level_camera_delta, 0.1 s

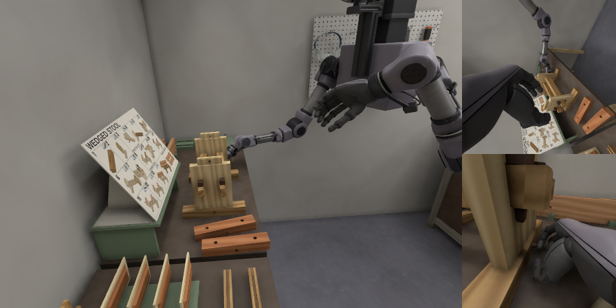R -109 608 1125, -18 80 -58, -98 -22 1, 8, tips 15 30 108, 22 63 110, 5 43 74, -11 40 66, -27 38 59. L 258 211 651, -71 70 -3, 4 0 -100, 46, tips 15 -16 124, 23 -77 125, 5 -77 125, -14 -78 122, -35 -78 109. Base. Camera 1416, -2 40 91, 100 5 0

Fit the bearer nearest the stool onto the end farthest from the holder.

R500500497500500500501t500500500i500500500m500500500r500500500l500500499 L500500500500500500499t500500500i500500500m500500500r500500500l500501500 B500500500
